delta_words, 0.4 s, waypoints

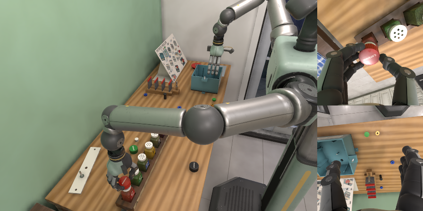R 320 589 1157, -1 100 1, -37 0 -93, 126, tips 0 -75 145, 23 74 147, 0 74 147, -23 74 147. L -172 710 461, 1 100 -1, 84 -1 54, 40, tips 0 28 145, 23 -19 146, 0 -30 147, -23 -20 146. Base. Camera 859, -3 60 80, 100 5 0

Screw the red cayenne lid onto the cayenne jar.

R right 0 tipaway 0 L right 1 down 8 away 1 tipnear 1 tipright 1 close 15t500488496i500503499m500512498r500504499 B500500500
